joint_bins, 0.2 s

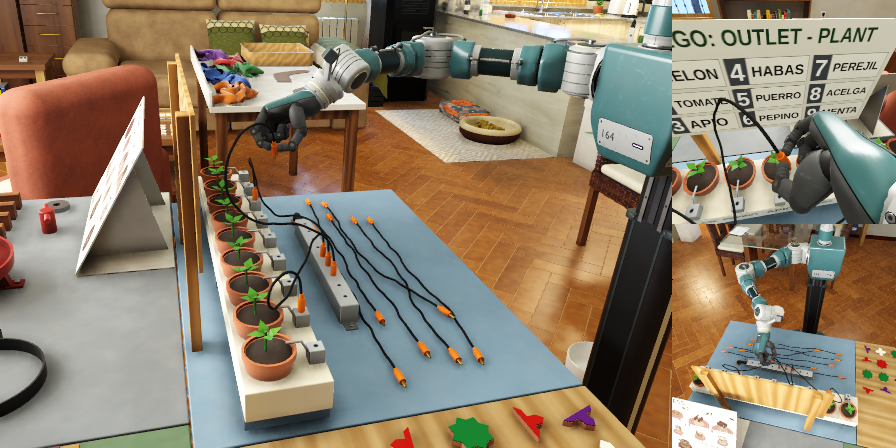R joints 88 47 -87 81 59 -46 87, 745 -179 1067, 32 50 -81, 88 -48 5, 1, tips 18 36 106, 19 58 108, 6 45 63, -10 43 56, -22 42 51. Torso joints 714. Base. Camera 998 841 1414, -32 -85 -42, -94 33 5

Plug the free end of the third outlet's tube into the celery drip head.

102 124 133 118 104 158 155 0 128 128 128 128 128 128 128 128 128 128 128 128 128 128 128 132 128 128 128
